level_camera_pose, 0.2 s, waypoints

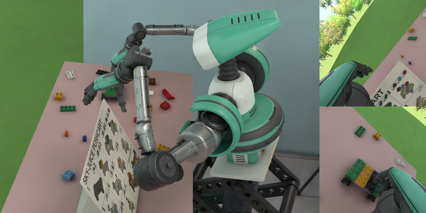R -60 1172 1917, 25 97 1, -97 25 -4, 53, tips 15 1 125, 16 94 126, 6 43 74, -10 40 66, -22 39 59. L -92 930 1351, 0 100 0, 93 0 -38, 96, tips 15 12 123, 21 -106 124, 4 -106 125, -12 -107 122, -28 -104 102. Base. Camera 1251, 5 57 82, 100 -8 0
R485793729525597501403525496053t500500500i500500500m500500500r500500500l500500500 L477732588500600500593500462096t500500500i500500500m500500500r500500500l500500500 B500500500

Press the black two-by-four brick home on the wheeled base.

R485790729526596501404526496054i500501500
